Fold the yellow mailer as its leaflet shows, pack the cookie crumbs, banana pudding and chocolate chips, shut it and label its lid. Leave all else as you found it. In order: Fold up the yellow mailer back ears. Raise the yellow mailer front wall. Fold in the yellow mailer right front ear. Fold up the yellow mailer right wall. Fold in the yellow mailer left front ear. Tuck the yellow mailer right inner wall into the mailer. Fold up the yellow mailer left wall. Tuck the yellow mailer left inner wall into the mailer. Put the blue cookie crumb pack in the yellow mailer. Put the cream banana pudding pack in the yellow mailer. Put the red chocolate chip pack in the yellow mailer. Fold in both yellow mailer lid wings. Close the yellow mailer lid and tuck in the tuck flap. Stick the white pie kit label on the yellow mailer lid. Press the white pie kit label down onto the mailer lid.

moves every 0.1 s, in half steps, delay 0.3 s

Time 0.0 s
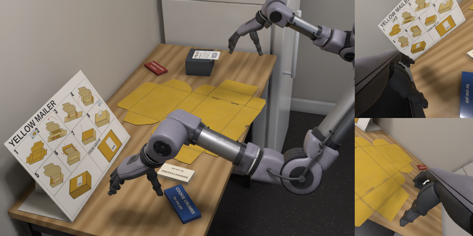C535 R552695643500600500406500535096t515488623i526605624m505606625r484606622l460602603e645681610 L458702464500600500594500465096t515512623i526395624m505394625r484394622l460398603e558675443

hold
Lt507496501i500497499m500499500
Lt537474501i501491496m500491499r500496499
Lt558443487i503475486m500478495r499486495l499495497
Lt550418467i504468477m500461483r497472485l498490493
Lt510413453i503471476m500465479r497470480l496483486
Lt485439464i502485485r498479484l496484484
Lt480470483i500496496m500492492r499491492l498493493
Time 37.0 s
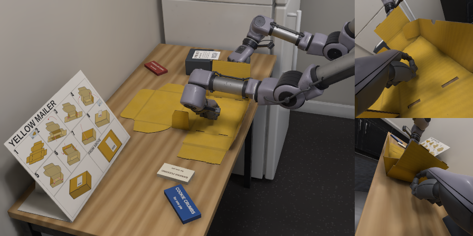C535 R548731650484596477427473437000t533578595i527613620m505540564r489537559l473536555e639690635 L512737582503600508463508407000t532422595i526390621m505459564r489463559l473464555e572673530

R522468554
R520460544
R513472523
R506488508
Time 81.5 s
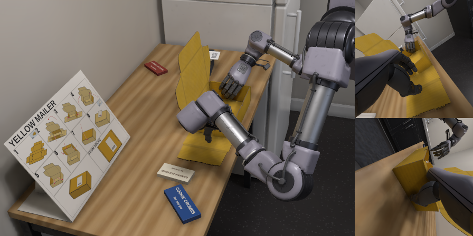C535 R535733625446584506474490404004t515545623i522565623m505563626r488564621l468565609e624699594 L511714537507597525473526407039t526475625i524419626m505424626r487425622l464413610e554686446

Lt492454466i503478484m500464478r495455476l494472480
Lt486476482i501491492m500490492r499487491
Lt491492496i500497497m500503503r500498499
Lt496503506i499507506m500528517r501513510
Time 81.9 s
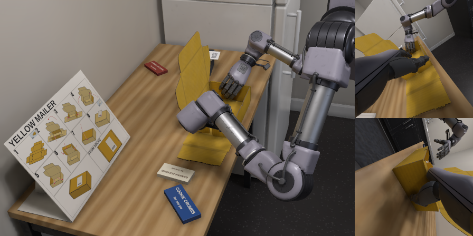C535 R535733625446584506474490404004t515545623i522565623m505563626r488564621l468565609e624699594 L511714537507597525473526407034t567406581i530362603m505352608r481362605l458387595e554686446

Lt492511513i498513511m500581511r506559516l506525515
Lt484517516i497525518m500601470r508596487l514568508
Lt478519515m500574443r506582446l516580472
Lt483514508m500527451r502539441l510553450
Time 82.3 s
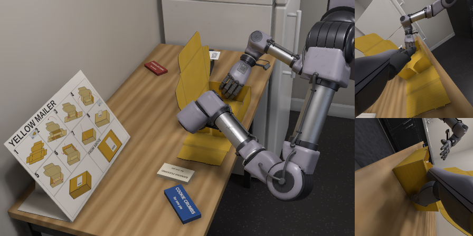C535 R535733625446584506474490404004t515545623i522565623m505563626r488564621l468565609e624699594 L511714537507597525473526407011t556403583i529366607m505387625r483382616l457385594e554686446

Lt490505500i499508503
Lt496503499m500500493
Lm500499495r500500497l500499496
L497510473497496499500t499501500
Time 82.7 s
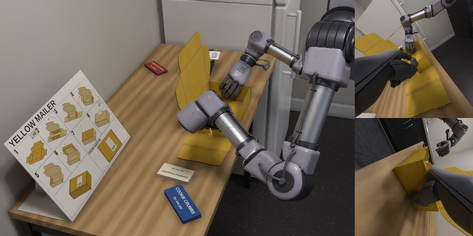C535 R535733625446584506474490404004t515545623i522565623m505563626r488564621l468565609e624699594 L511714537507597525473526407000t535421596i527386620m505461570r489463564l473465562e554686446

R501518493505498506500 L488524440494488501500m500499498
R500518491509498505500 L484534415489484500500
R500518491509500505500 L483538409489482500500
R500518491509500505500 L483538413490482502500
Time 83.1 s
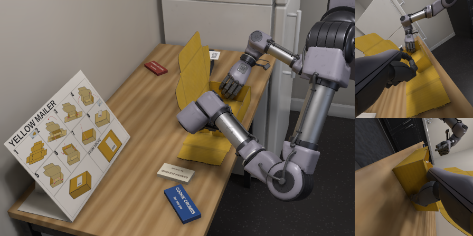C535 R535733625446584506474490404004t515545623i522565623m505563626r488564621l468565609e624699593 L510716534506597524475525406000t533422595i526390621m505460564r489463559l473464554e553680439

R500518489509500505500 L483542413488482503500
L486556425490484502500
L491570447492488501500
R503518492 L498566470496492500500
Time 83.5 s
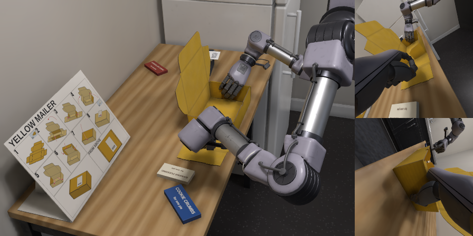C535 R535733625448585509475494403003t515546623i522565623m505563626r488564621l468564609e622699592 L506724516502599517487517402000t533422594i526390621m505460564r489463559l473464554e548659422

R503518492504500505500 L502542490
L503520501
L505514506498500501500
L507510510
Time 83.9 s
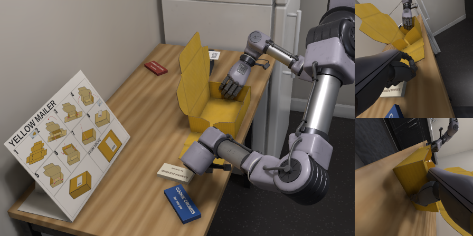C535 R534733624448585510475496403003t515546623i522565623m505563626r488564621l468564609e622699591 L504736507501599513495513401000t533422594i526390621m505460564r489463559l473464554e554665423

L508506514i500499500
L510504513
L508502507i501494499
L508500503i501491498
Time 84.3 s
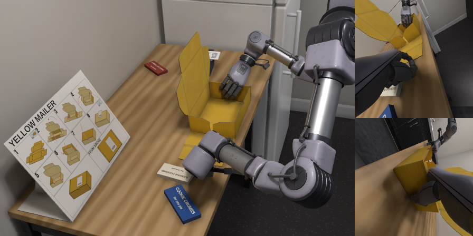C535 R534733624448585511475496403003t515545623i522565623m505563626r488563621l468564609e622699591 L504738509501599514494514401000t533422594i526396622m505460564r489463559l473464554e557669426

L507496501
L510486502500498500500i501491498
L511470504504494498500i501489497
L515462509508490494500i501487496
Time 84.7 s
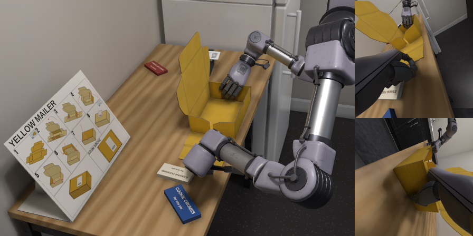C535 R534733624448585510475496403003t515545623i522565623m505563626r488563621l468564609e622699591 L505737510501599513495513401000t533422594i526399624m505460564r489463559l473464554e557669425

L519464518512488492500i502485494
L522470525515486493500i502483494
L527472530516486493500i502481493
L529478535515488493500i502478492
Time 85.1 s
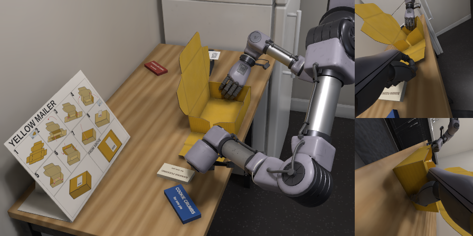C535 R534733624448585510475496403003t515545623i522565623m505563626r488563621l468564609e622699591 L506732511502599517500517401000t533422594i525401626m505460564r489463559l473464554e553660420

L530484543513490494500i503475491
L521492532507494497500i502484492
L509494511i501489494
hold
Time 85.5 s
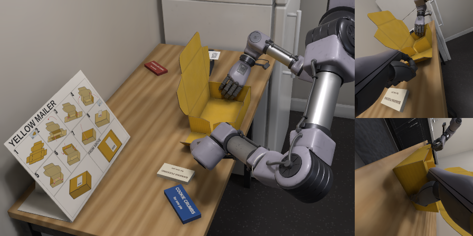C535 R534733624448585510475496403003t515546623i522565623m505563626r488564621l468564609e622699591 L510726517504596528511527404000t533422594i527387620m505460564r489463559l473464554e556660419

hold
Li500499499
Li500501501
L507510497499498498500i500502501
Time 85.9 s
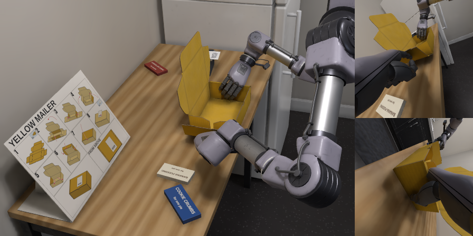C535 R534733624448584511475497403003t514546623i522565623m505563626r488564621l468564609e622699591 L512725521504595530513529405000t533422594i528376614m505460564r489463559l473464554e558663420

L515526500500496500500i500504502
L519542503500496500500i500504502
L513546505i500504502
L506546508i500504502
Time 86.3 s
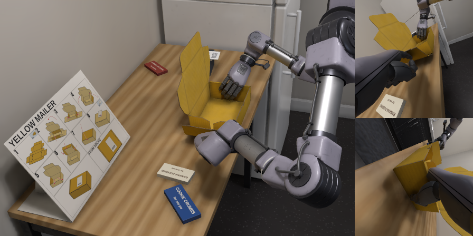C535 R534733624448584511475497403003t514546623i522565623m505563626r488564621l468564609e622699590 L513726520504595530514529405000t533422594i528379616m505460564r489463559l473464554e561666421

L505546511i500504502
L510538517i500504502
L512526526i499505502
L513504529i499505502
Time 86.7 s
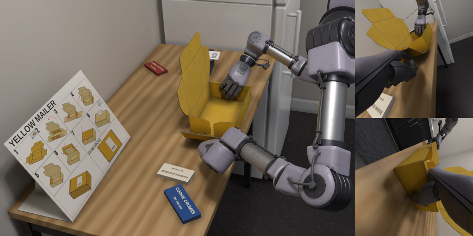C535 R534733624448585511474497403003t514546623i522565623m505563626r488564621l468564609e622699590 L515737523504595530515529406000t533422594i527386619m505460564r489463559l473464554e571679430

L512480526i500504502
L511464519i500502501
L509456520
L512458526i500501500
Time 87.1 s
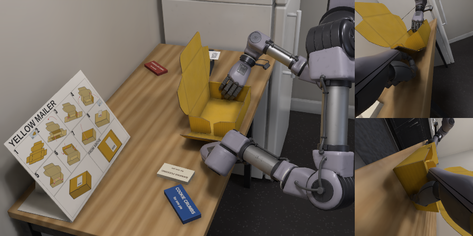C535 R534733624448584511475497403003t514546623i522565623m505563626r488564621l468564609e622699590 L517738529504595530515529406000t533422594i526392622m505460564r489463559l473464554e577686438

L513462529496500502500i500500499
L516464535491500504500i500499499
L516464536485500505500i500496499
L502468528489506509500i501494498
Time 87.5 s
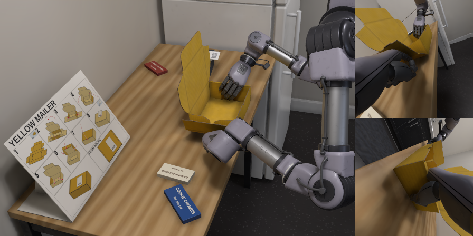C535 R534733624447584510475496403003t514546623i522566623m505563626r488564621l468564609e622699591 L519730535503596529515528405000t533422594i526396623m505460564r489463559l473464554e579690443

L482474513500518515500
L466480502511526519500i501494498
L461484502515530519500i501494498
L461484506515530519500i501494498
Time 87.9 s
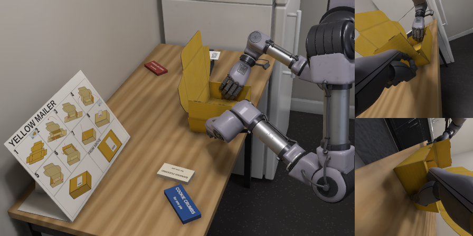C535 R534733625447584510475496403003t514546623i522566623m505564627r488564621l468564609e622699591 L520724540499597523511523403000t533422594i526395623m505460564r489463559l473464554e581696455

L463484506515528519500i501494498
L465484505515526519500i501494498
L463482506515528519500
L462480508515528519500
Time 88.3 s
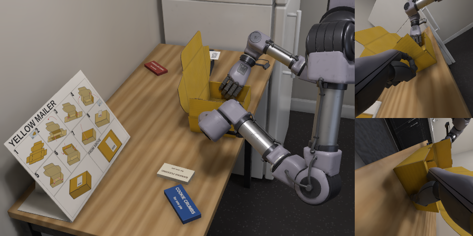C535 R534733624447584511475496403003t514546623i522566623m505564627r488564621l468564609e622699591 L511720542491594533486532406000t533422594i526391622m505460564r489463559l473464554e567692448

L463480510515528519500i500497498
L472484506511522515500
Li500499499
hold
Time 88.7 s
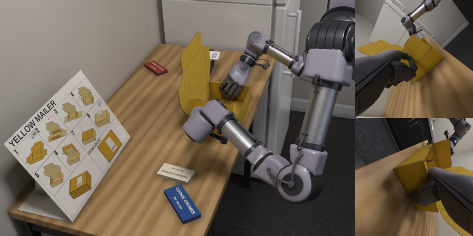C535 R534733624448584511475497403003t514546623i522566623m505564627r488564621l468564609e622699590 L503716545486588546463538415000t533422594i527387620m505460564r489463559l473464554e556688447

hold
Li500500501
hold
Li500502501
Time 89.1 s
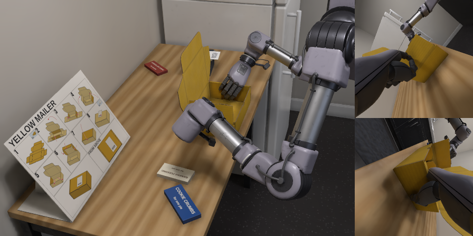C535 R534733624448584511474497403003t514546623i522566623m505564627r488564621l468564609e622699590 L501714546485585550455539420000t533422594i527387620m505460564r489463559l473464554e553687448

L503502497i500500499
L502502495i500500499
L502502495500500500500i500501500
hold
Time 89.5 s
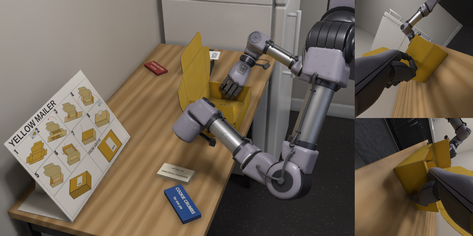C535 R534733624448584511474497403003t514546623i522566623m505564627r488564621l468564609e622699590 L501714546485585550456539420000t533422594i527389621m505460564r489463559l473464554e553687448

Li500502501
Li500501501
Lt500508509m500501505r500500501
Lt496534527i500501502m500498528r501503517l501503507
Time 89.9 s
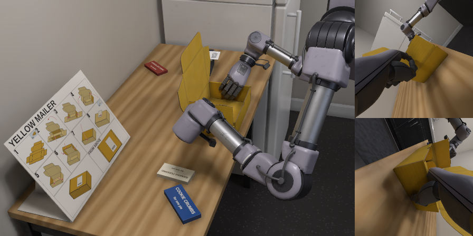C535 R534733624448584511474497403003t514546623i522566623m505564627r488564621l468564609e622699590 L501714545485585550456540420000t533422594i526390621m505460564r489463559l473464554e553687447

Lt490562531i500503502m500470554r500488548l501501530
Lt487570520i500504502m500447552r497456560l496475551
Lt486559503m500439530r495431543l488441543
Lt491535496m500460508r495444515l488439519
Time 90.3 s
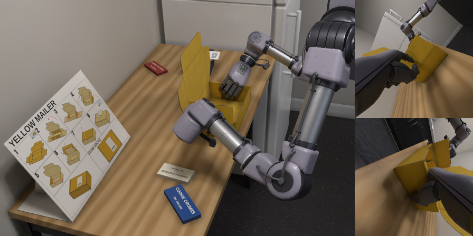C535 R534733624448584511474497403003t514546623i522566623m505564627r488564621l468564609e622699590 L501714545485585550455540420013t529452620i526392623m505457595r490466580l474468565e553687447

Lm500481500l492464499
Li500499500r499490498l497488496
Ll498492496
L503500503t500498501i500505501m500502500r500501500l500502501
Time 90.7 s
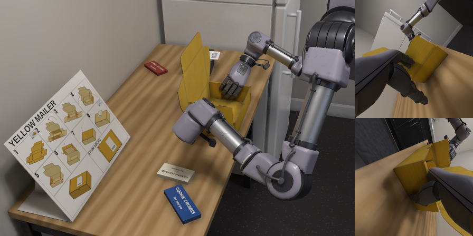C535 R534733624448584511474497403003t514546623i522566623m505564627r488564621l468564609e622699590 L501714545485585550455540420096t516512623i526395625m505395626r484397622l462405607e553687447

L511496519t500495501i499508501m500506500r501506500l501506503
L521494537t500492501i499511500m500509500r501510500l502510504
L524500544t499489501i499510500m500510500r501510500l502509503
L522508545t500488501i499510500m500510500r501510500l500502501
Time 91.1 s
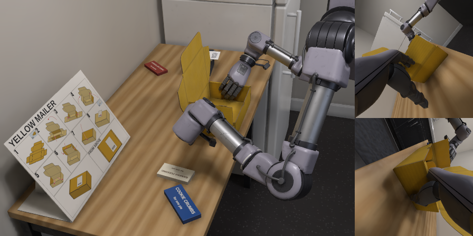C535 R534733624448584511474497403003t514546623i522566623m505564627r488564621l468564609e622699590 L502714548485585550455540420094t516510624i525402626m505399625r484399622l462407608e554688449

L520516539498500501500t500492499i500505500m500505500r501510500l501502500
L520520539495498502500t500495499i500504500m500505500r500504500l500502500
L521516541490496502500t500499499m500505500r500504500
L523516547486494504500t500496500
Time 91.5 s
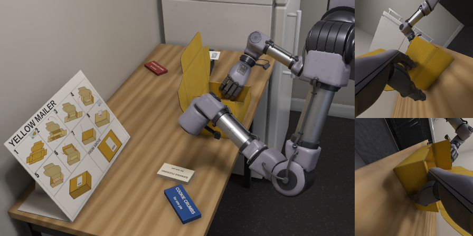C535 R534733624448584511474497403003t514546623i522566623m505564627r488564621l468564609e622699590 L506715556485585550455539420070t515497625i524415626m505410625r485411622l463412609e561697464

L523514547481492506500t500496500i500498500m500501500
L523518540477492508500t500497500i500497500m500501500
L516524526475490509500i500498500
L513526514475492509500
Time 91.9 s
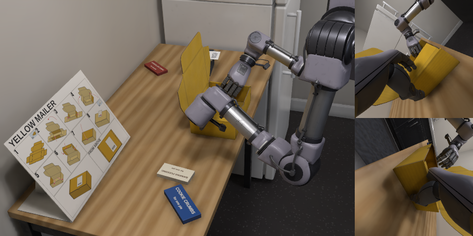C535 R534733624448584511474497403003t514546623i522565623m505564627r488564621l468564609e622699590 L510717566481588543457532415063t515493624i524416625m505414625r486414622l464414609e571703484

L508518503483494506500i500499500
hold
hold
hold
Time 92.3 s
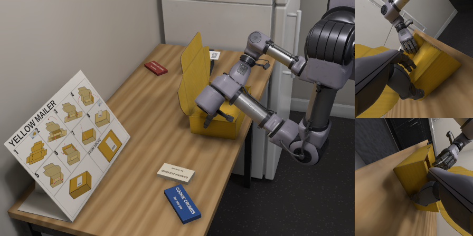C535 R534733624448584511474497403003t514546623i522565623m505564627r488564621l468564609e622699590 L512722569474593528461516409063t516492624i524414625m505415625r486415622l464414609e581703502

L506512495497500497500t499498500i500502500m500502500r500502500l500502500
L510524493492498493500t499495500i500505500m500505500r500505500l501505500
L512532492489498490500i500501500m500505500
L510530493486498489500t500495500m500505500r500505500l501504500
